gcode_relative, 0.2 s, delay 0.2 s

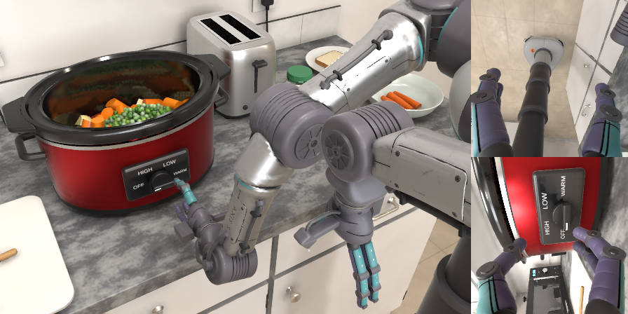R 336 -351 122, 1 -100 -9, -2 9 -100, 43, tips 0 -28 96, 8 27 97, -8 27 97. L 274 -40 250, 0 0 -100, 0 -100 0, 83, tips 0 50 96, 8 -49 97, -8 -49 97. Camera 530 174 658, -39 -67 -63, -87 49 1

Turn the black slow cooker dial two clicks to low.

T1 G91 G1 X0.7 Y-0.4 Z0.5 A-0.4 B0.1 C-0.1 S43.4
